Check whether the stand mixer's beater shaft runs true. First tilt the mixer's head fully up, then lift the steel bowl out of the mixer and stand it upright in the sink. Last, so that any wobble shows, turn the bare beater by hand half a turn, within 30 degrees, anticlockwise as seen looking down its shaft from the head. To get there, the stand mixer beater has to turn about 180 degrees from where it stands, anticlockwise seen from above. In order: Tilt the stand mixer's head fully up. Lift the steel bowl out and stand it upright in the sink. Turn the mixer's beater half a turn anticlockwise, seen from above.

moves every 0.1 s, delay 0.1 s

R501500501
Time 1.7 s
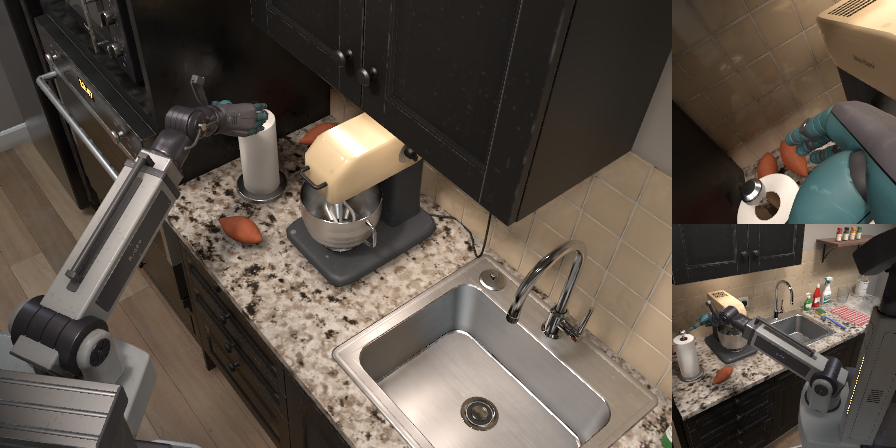C547 R443768596489548587599515505093t515490622i521603619m504605623r487605619l472601598e411751528

R503497498499500498500t500504500i500497501m500496500r500496500l500498501
R507492494498499495500t500507500i500494502m500493500r500493500l500495503
R512486489496498491500t500510500i500491503m500490500r500490500l500493504
R516481484495497488500t500510500i500490503m500489500r500490500l500493503
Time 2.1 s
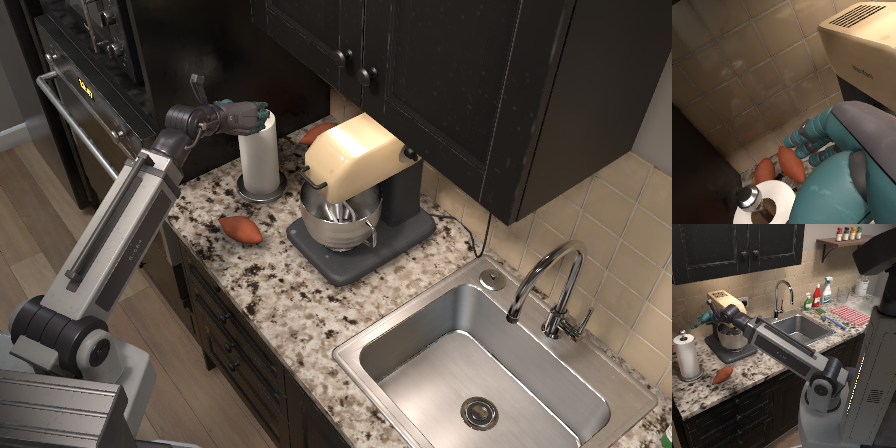C547 R445766594490550586599510506089t515495622i521599620m504600623r488600620l472598600e411750527

R519476480494497486500t500511500i500489502m500489500r500490500l501493503
R521474477493498484500t500511500i500489501m500489500r500489500l501493503
R521472476493498483500t500510500i500489501m500489500r500489500l500494502
R520471476493498483500t500507500i500490500m500489500r500489500l500493502
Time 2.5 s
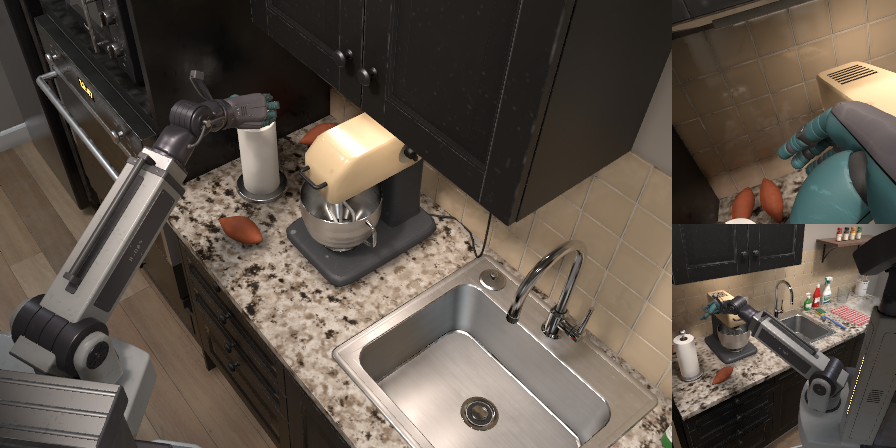C547 R454755584500560580599487510059t515510622i521584623m504584623r488585620l472588605e416741520

R519471476493498483500t500506500i500489500m500489500r500490500l500492502
R517470476492498483500t500505500i500491500m500489500r500489500
R516469475492498482500t500506500i500495500m500495500r500494500l500494502
R514469476493499483500t500507500i500495500m500495500r500495500l500493501
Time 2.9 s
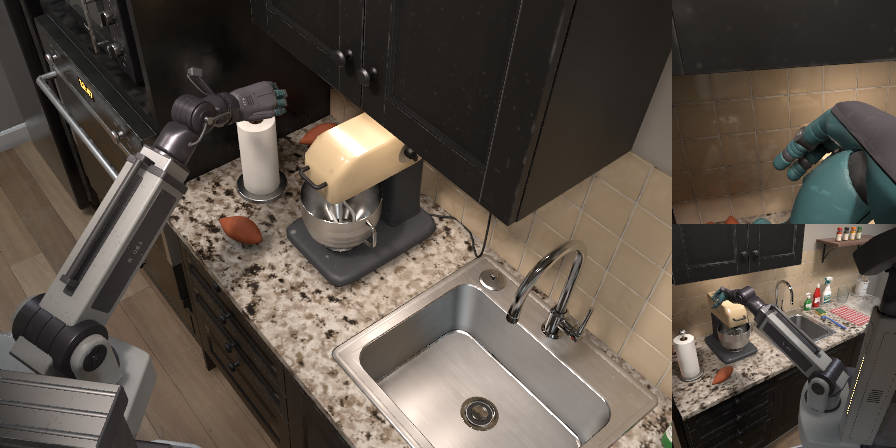C547 R461744574512567573593467515041t515516622i521573623m504572623r488573620l472581606e418735514

R513470476493499483500t500508500l500492501
R512470476492499483500t500497500i500498500m500499500l500497501
R511470476491500483500t501508498i500493499m500496499l500497500
R509470476491500483500t500502500i500499500m500499500l500498500
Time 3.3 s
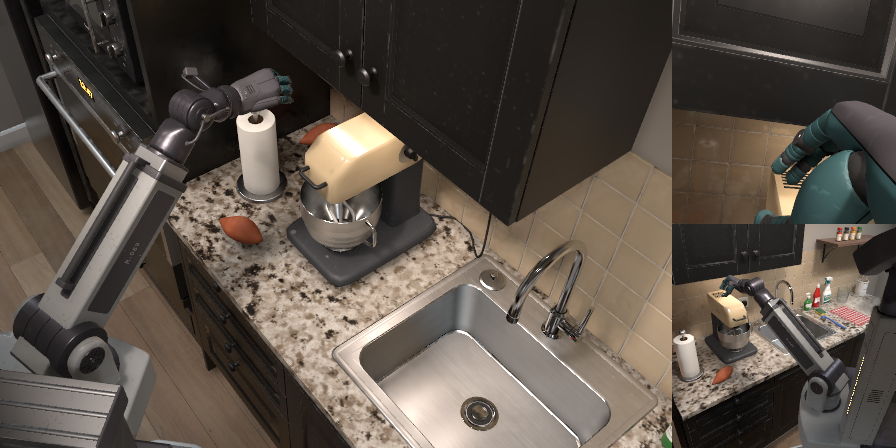C547 R468729562530570565581445522032t515521622i521568623m504569623r488570620l472574608e419725505

R508470476491500483500t500505499i500498500m500499500
R506471475491500484500t501511497i500496499m500498499
R505472476492501485500t500501500i500502500m500501500
R504474478492501485500
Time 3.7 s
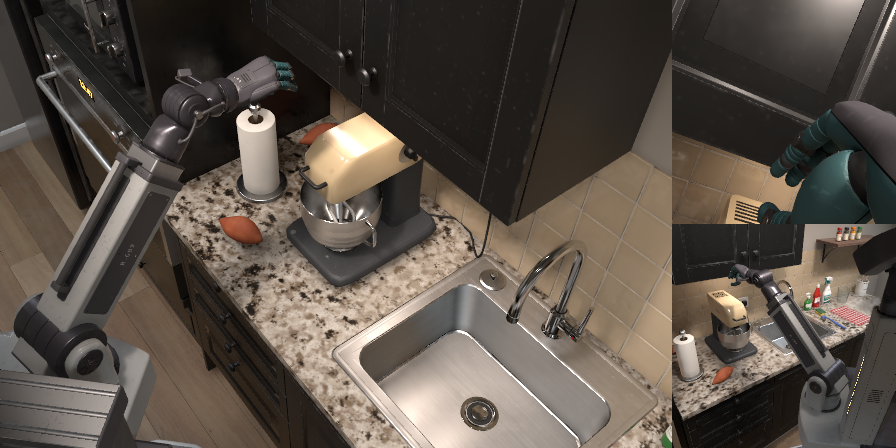C547 R471717550546569556566431530020t516531620i521565622m504567622r488570620l472572608e418718498

R504477481492501487500t499495502
R502481483493501489500
R501485487494501491500
R501488490495501492500
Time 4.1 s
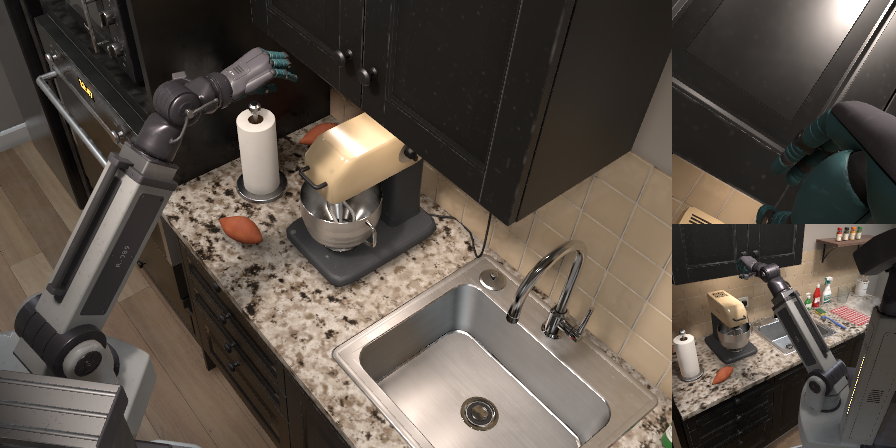C547 R472708542558566548555425537028t515526622i521569623m504569623r488570620l472572608e417714493

R501492494497501495500
R501497498
hold
hold
hold
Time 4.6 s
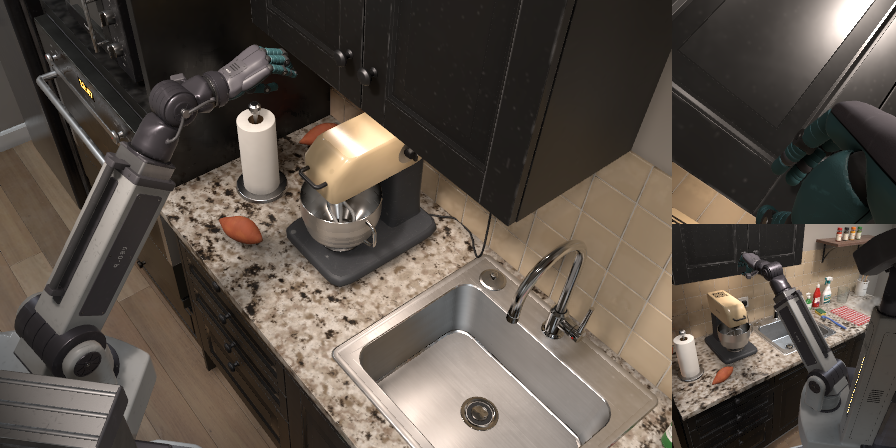C547 R472706540561564546552423538028t515526622i521569623m504569623r488570620l472572608e417713491

hold
hold
R501500503
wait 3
R500501502
R500503502
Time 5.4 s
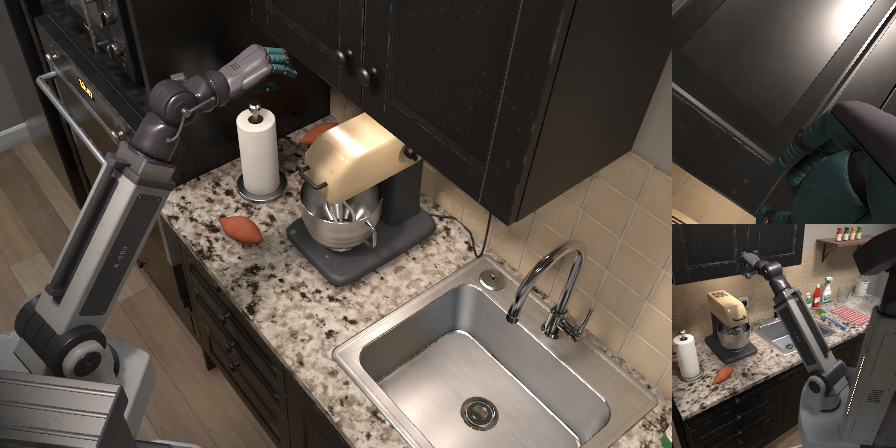C547 R472706541561564546552423538028t515526622i521569623m504569623r488570620l472572608e417713492

R500507502e500507500
R500511501e500511499
R500515501e500515500
R501518501e500518500
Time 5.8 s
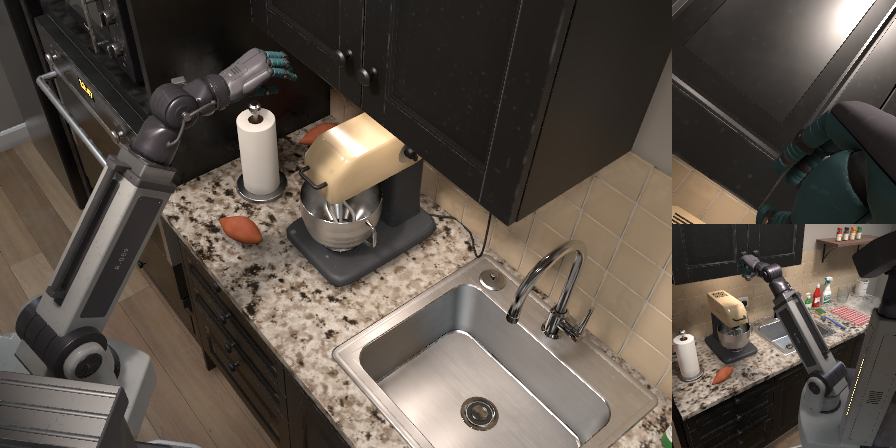C547 R472709541561564546552424538028t515526622i521569623m504569623r488570620l472572608e417715492

R501523502e500523500
R501527502e500526500
R500528502e499527499
R500526501e499526499
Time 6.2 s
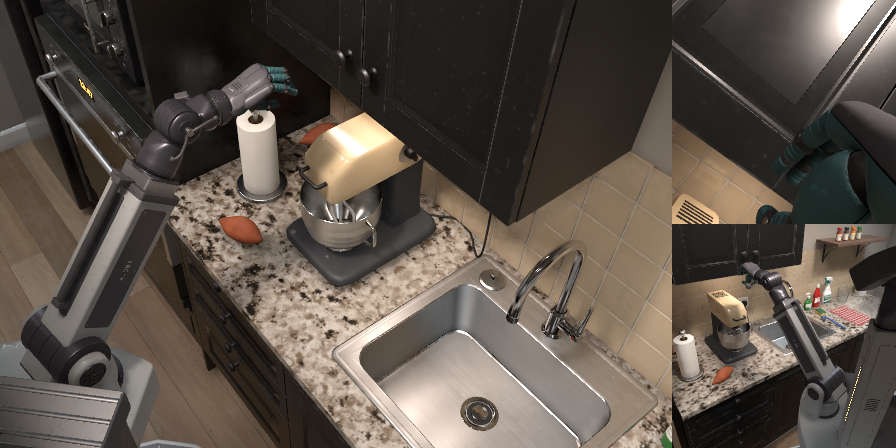C547 R472718541561564546552423538028t515526622i521569623m504569623r488570620l472572608e417724492

R500523501e500523499
R500523501e500523500
R501524502e500523500
R501522502e500522500
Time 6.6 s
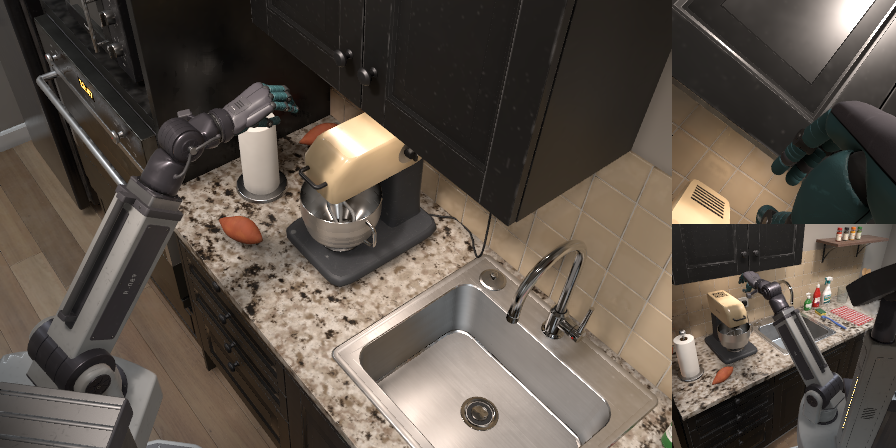C547 R472728541561564546552423538028t515526622i521569623m504569623r488570620l472572608e417735492

R500521501e500521500
R500521501e500521500
R500519502e500519500
R501520502e500520500
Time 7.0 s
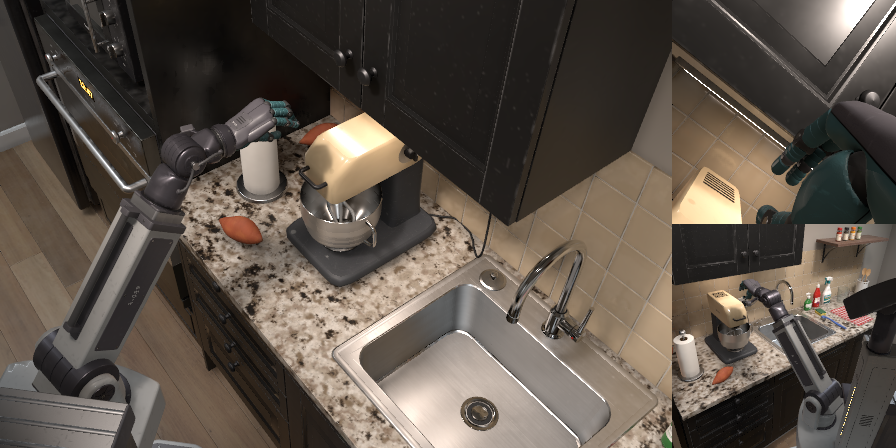C547 R472739541561564546552423538028t515526622i521569623m504569623r488570620l472572608e417746492

R500523501e500523500
R500524501e500524499
R500524501e500524500
R501522502e500522500
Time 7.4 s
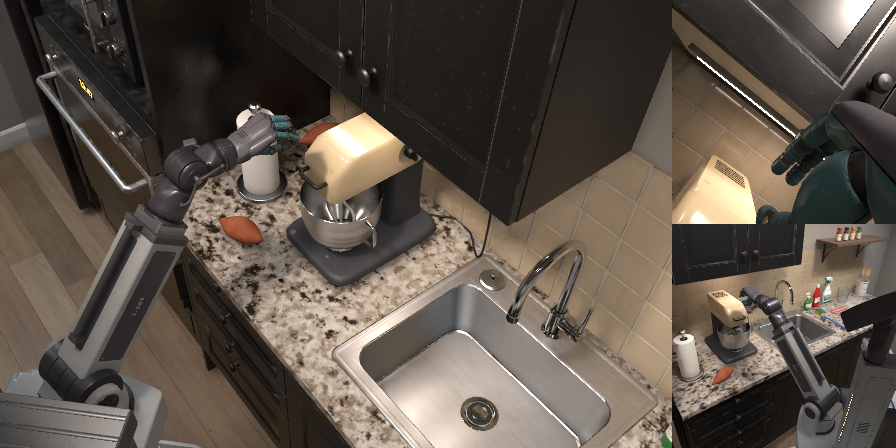C547 R472747541561564546552423538028t515526622i521569623m504569623r488570620l472572608e417753492

R501522502e500522500
R500523501e500523500
R500524501e500524499
R500523501e500523500
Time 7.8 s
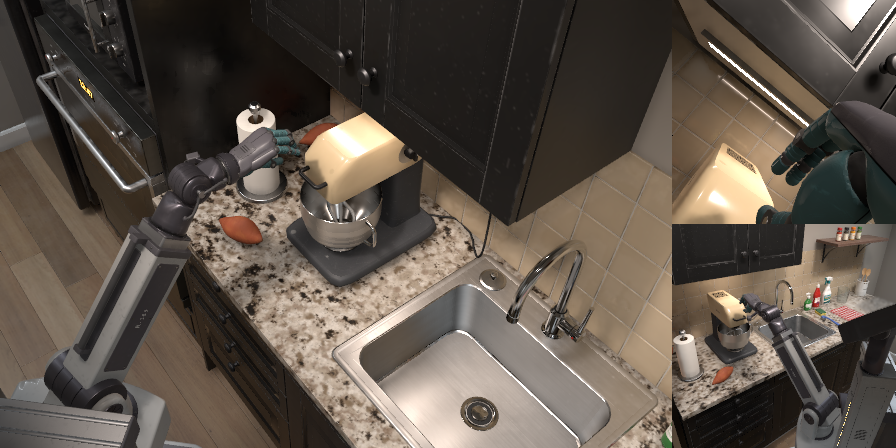C547 R472757541561564546552423538028t515526622i521569623m504569623r488570620l472572608e417765492

R501522502e500522500
R501522502e500522500
R500523501e500523500
R500524501e499524499
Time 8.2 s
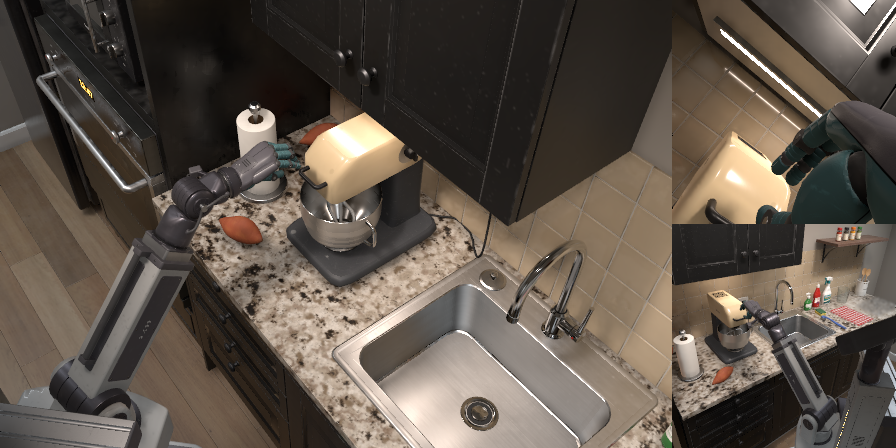C547 R472767541561564546552423538028t515526622i521569623m504569623r488570620l472572608e417774492

R500525501e500525500
R501524502e500523500
R500520501e500520500
R500515501e500516500
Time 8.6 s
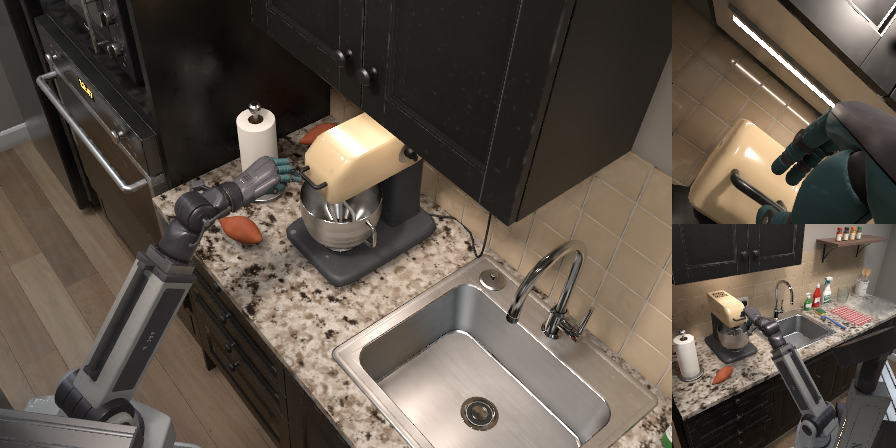C547 R472776541561564546552423538028t515526622i521569623m504569623r488570620l472572608e417784492

R500511501e500511500
R501507502e501507501
hold
hold
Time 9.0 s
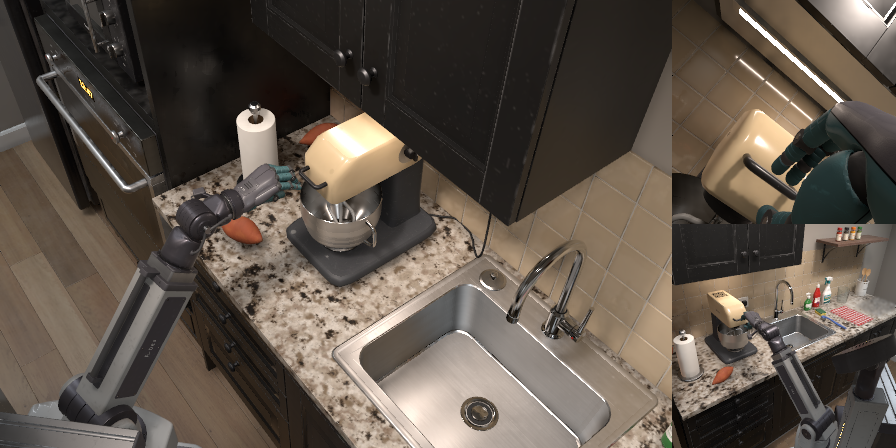C547 R472780541561564546552423538028t515526622i521569623m504569623r488570620l472572608e417787492

hold
R504501504r500499500
R509500508t500501500i500499500l500499500
R514500511
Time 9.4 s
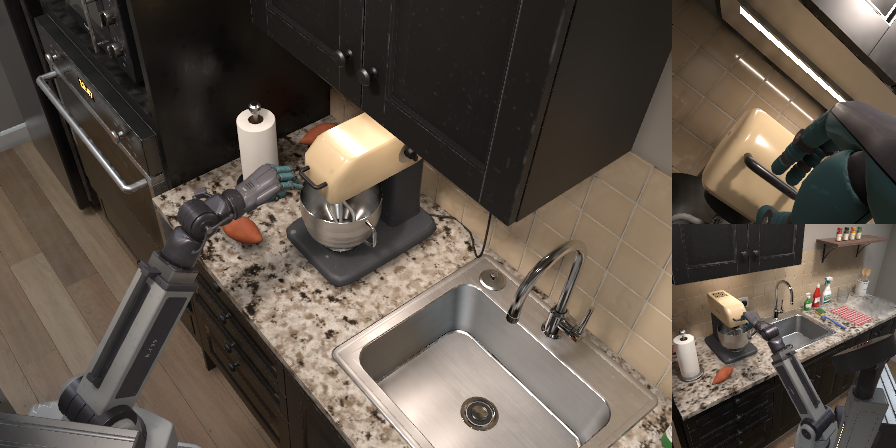C547 R473780542561564546552423538028t515526622i521569623m504569623r488569620l472572608e417787492

R515500512t500502500m500499500r500498500l500498500
R514501511t500504499i500499500
R513502510t501510497i500495499m500497499r500494500l500494500
R511502509t500503500i500498500m500498500r500496500l500496500
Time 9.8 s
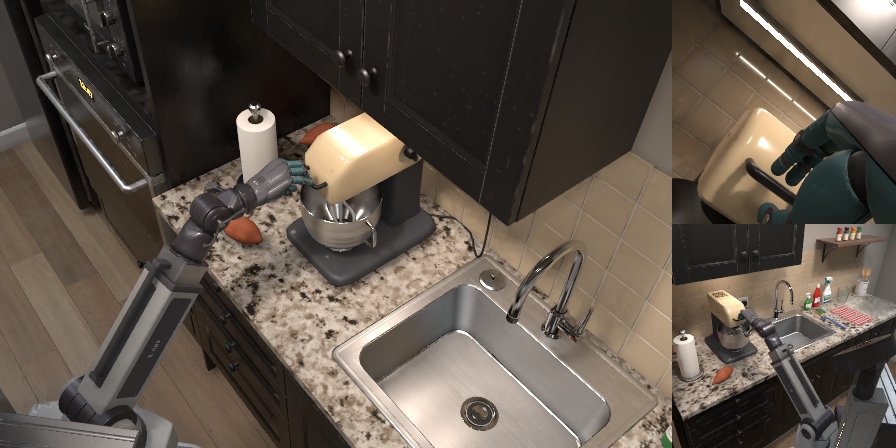C547 R479780546561564546552424538023t515529622i521567623m504568623r488567620l472570608e422786496

R508502507t499502501i500497500m500496500r500494500l500494500
R504502504t499500501r500494500l500496500
R502501502t500503501i500497500m500496501r500494500l500496500
Rt500504500i500496499m500496500r500499499l500496500
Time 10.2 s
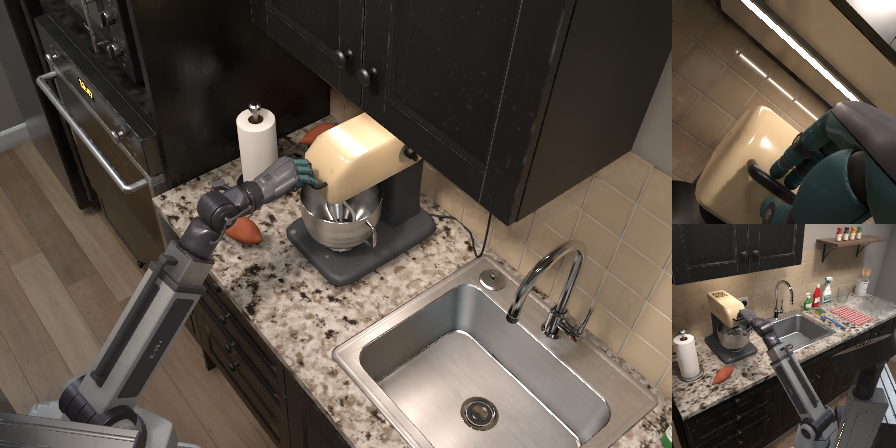C547 R482781548561564546552423538015t515533622i521563623m504563623r487561620l472562608e425786498

R501501502t500504500m500495500l500496500
Rt500505500i500497500m500494500r500500499l500496500
Rt500504500i500504501m500499500l500496500
Rt500502499i500503501m500498499l500498500
